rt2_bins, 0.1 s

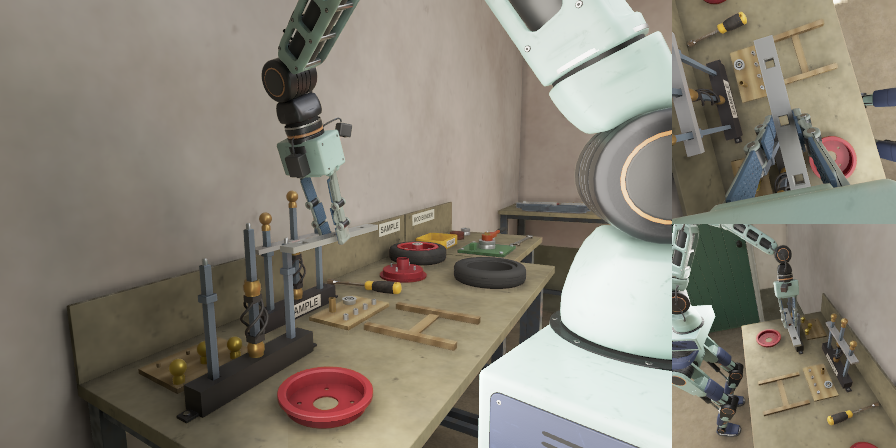R 528 -71 235, 6 -34 -94, -98 -18 1, 29. Base. Camera -63 459 369, 73 -67 -15, -68 -74 -3

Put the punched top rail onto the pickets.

0 126 143 139 128 128 130 255 128 128 128
